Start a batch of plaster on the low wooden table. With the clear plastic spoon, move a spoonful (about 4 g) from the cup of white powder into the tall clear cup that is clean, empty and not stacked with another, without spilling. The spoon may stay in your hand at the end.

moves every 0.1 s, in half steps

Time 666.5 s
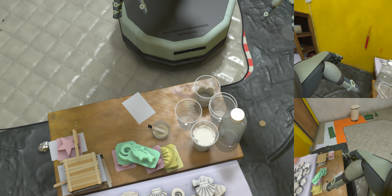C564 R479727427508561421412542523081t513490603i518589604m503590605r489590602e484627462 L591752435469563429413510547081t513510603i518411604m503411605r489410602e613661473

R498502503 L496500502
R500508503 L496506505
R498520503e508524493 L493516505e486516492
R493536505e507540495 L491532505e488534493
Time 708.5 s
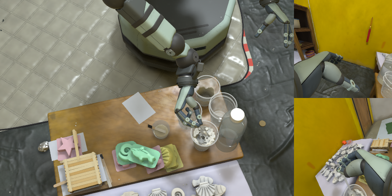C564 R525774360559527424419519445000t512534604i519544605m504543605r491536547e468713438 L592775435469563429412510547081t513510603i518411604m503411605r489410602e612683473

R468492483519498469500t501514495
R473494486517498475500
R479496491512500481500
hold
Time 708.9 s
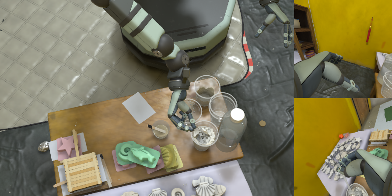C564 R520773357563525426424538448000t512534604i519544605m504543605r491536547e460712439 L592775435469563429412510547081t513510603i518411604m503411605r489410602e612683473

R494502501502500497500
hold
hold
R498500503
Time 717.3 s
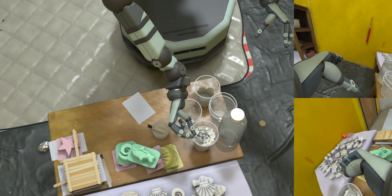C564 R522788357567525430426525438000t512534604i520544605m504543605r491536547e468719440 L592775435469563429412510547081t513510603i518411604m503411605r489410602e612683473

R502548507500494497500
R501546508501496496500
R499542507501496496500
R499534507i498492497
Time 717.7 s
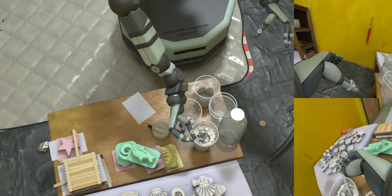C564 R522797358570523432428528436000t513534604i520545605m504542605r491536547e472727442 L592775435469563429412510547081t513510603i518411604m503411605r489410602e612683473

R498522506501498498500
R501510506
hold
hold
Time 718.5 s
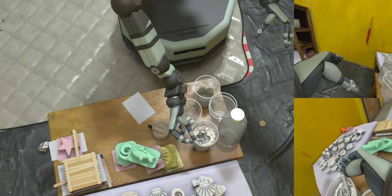C564 R523800358570523433429529436000t513534604i519545605m504542605r491536547e474730443 L592775435469563429412510547081t513510603i518411604m503411605r489410602e612683473

hold
Rt500513495i499492496m500495497
Rt500506498i499496499m500498499
Rt500499500i500501500m500501500
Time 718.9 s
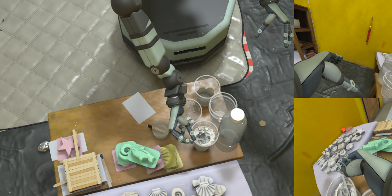C564 R522800358570523433429529436000t513534604i519546606m504543605r491536547e474730443 L592775435469563429412510547081t513510603i518411604m503411605r489410602e612683473

hold
Ri500501500m500501500
Rt499500500m500501500
Rt499498500i500502500m500502500
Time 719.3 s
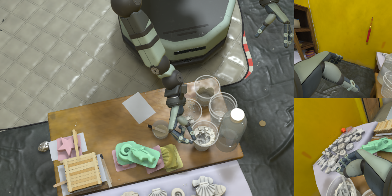C564 R522800358570523433429529436001t513532605i519547606m504544605r491536547e474730443 L592775435469563429412510547081t513510603i518411604m503411605r489410602e612683473

Rt499494500i500505500m500507500r500499501
Rt499490499i500508499m500510500r500499504
Rt500489500i500510500m501512500r500499504
Rt500493500m501509500r500499505
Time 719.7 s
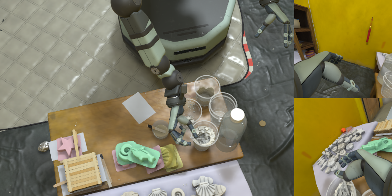C564 R522800358570523433429529436021t512522604i519556605m504555605r491535551e474730443 L592775435469563429412510547081t513510603i518411604m503411605r489410602e612683473

Rr500499504
Rr500499504
hold
hold
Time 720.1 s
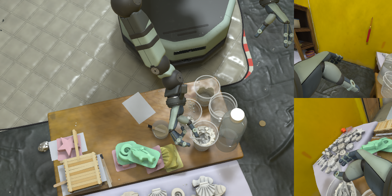C564 R522800358570523433429529436026t513520604i519559606m505559605r491534555e474730443 L592775435469563429412510547081t513510603i518411604m503411605r489410602e612683473

R491494511500498503500
R480490520503496505500
R468476528508496509500
R462464536516494512500
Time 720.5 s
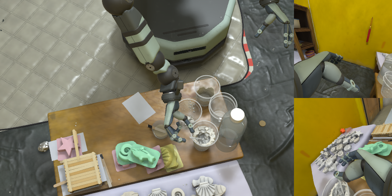C564 R518797362570529435429528436026t512520604i519559606m505559605r491534555e468724441 L592775435469563429412510547081t513510603i518411604m503411605r489410602e612683473

R462452536519492518500
R464450533522490520500
R468448531522490520500
R469448529521490519500
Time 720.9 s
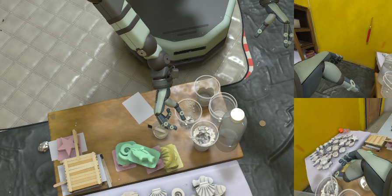C564 R511787369569548446429529435026t512520604i519559606m505559605r491534555e455708439 L592775435469563429412510547081t513510603i518411604m503411605r489410602e612683473

R473456525518492516500
R480468520515494514500
R487482513509496507500
hold
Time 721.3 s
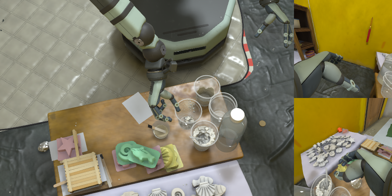C564 R508781372567558453429529435026t512520604i519559606m505559605r491534555e449699441 L592775435469563429412510547081t513510603i518411604m503411605r489410602e612683473

R497500500502500501500
hold
hold
hold
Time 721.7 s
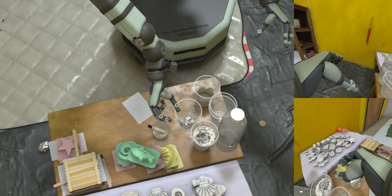C564 R508781372566559454429529436026t512520604i519559606m505559605r491534555e449698441 L592775435469563429412510547081t513510603i518411604m503411605r489410602e612683473

hold
hold
hold
hold
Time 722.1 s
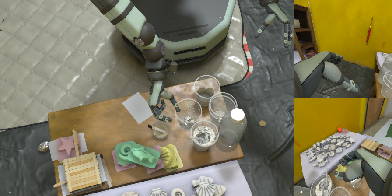C564 R508781372566559453429529436026t512520604i519559606m505559605r491534555e449698440 L592775435469563429412510547081t513510603i518411604m503411605r489410602e612683473

hold
hold
hold
hold
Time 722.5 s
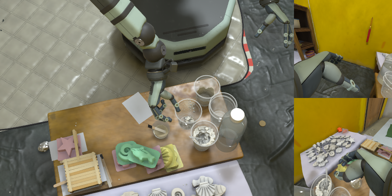C564 R508781372566559453429529436026t512520604i519559606m505559605r491534555e449698440 L592775435469563429412510547081t513510603i518411604m503411605r489410602e612683473

hold
hold
hold
hold
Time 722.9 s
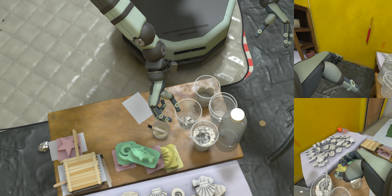C564 R508781372566559453429529436026t512520604i519559606m505559605r491534555e449698440 L592775435469563429412510547081t513510603i518411604m503411605r489410602e612683473

hold
hold
hold
hold
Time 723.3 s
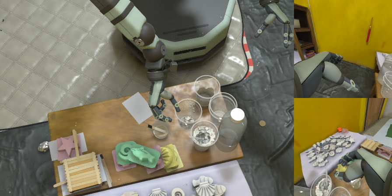C564 R508781372566559453429529436026t512520604i519559606m505559605r491534555e449698440 L592775435469563429412510547081t513510603i518411604m503411605r489410602e612683473

hold
hold
hold
hold
